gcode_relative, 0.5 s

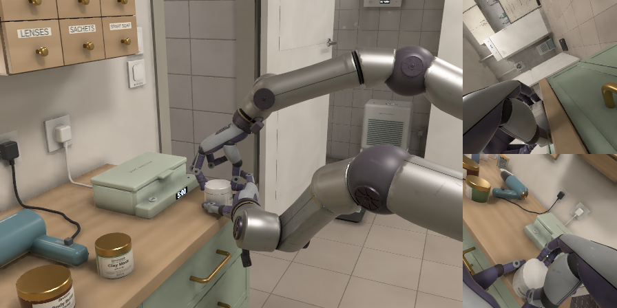R 755 -206 57, -1 -1 -100, 97 24 -1, 52, tips 17 16 137, 26 85 138, 6 83 138, -11 27 72. L 751 -195 21, 93 -34 -15, 34 94 -7, 59, tips 20 -20 140, 26 -94 138, 5 -96 139, -20 -137 125. Camera 339 714 465, 36 -88 -31, -93 -38 -1

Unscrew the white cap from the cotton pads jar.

T1 G91 G1 X-0.3 Y1.4 Z0.4 A0.4 B-0.6 C13.7 S36.9
T2 G91 G1 X0.0 Y0.1 Z0.0 A0.0 B0.0 C0.0 S44.1
